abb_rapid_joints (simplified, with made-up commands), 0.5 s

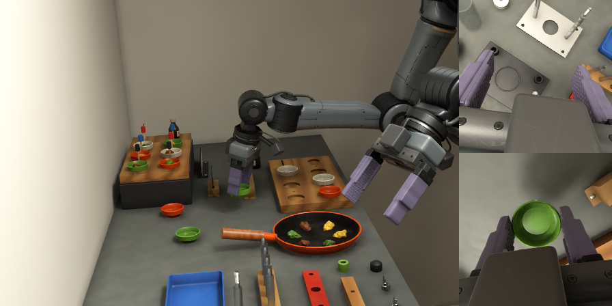R joints 18 8 -7 88 12 -93 26, 570 -293 71, 21 -13 -97, -53 -85 0, 57. L joints -2 1 16 137 5 -90 -3, 462 383 269, 67 22 -71, 31 -95 0, 94. Torso joints 480. Base. Camera 792 1320 673, -12 -95 -30, -99 15 -7
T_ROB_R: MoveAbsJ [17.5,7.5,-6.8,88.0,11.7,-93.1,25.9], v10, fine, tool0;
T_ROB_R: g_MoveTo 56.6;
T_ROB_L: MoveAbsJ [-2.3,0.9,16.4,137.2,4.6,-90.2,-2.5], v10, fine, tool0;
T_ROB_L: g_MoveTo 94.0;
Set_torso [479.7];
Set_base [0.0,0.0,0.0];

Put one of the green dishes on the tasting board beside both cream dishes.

T_ROB_R: MoveAbsJ [1.5,8.7,4.2,106.7,11.5,-96.7,19.3], v300, fine, tool0;
T_ROB_R: g_MoveTo 51.7;
T_ROB_L: MoveAbsJ [-2.3,1.0,16.3,137.2,4.6,-90.1,-2.4], v10, fine, tool0;
Set_base [-0.1,0.0,0.0];
